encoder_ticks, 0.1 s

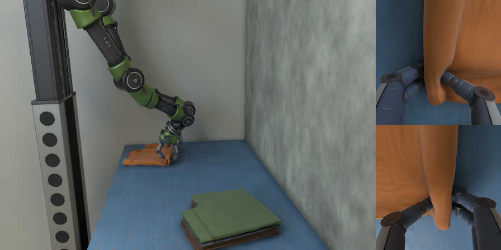R joints -36 24 37 28 -97 34, 367 59 820, -10 2 -99, 99 -8 -10, 7, tips 0 -10 141, 12 13 143, -12 14 144. L joints 2 9 57 -6 -112 -7, 388 246 817, -10 1 -100, -99 8 10, 5, tips 0 9 140, 12 -14 144, -12 -12 144. Torso joints 823. Base. Camera 452 -1599 1408, 1 97 -24, 100 -2 -3
1643,2319,2465,2366,940,2435,7,0,-10,141,12,13,143,-12,14,144,2076,2156,2702,1984,771,1969,5,0,9,140,12,-14,144,-12,-12,144,823,0,0,2048

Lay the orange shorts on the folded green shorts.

1641,2315,2466,2366,942,2437,0,0,10,130,12,-4,137,-12,-5,137,2077,2153,2701,1984,774,1969,0,0,-9,131,12,5,137,-12,5,136,822,0,0,2048
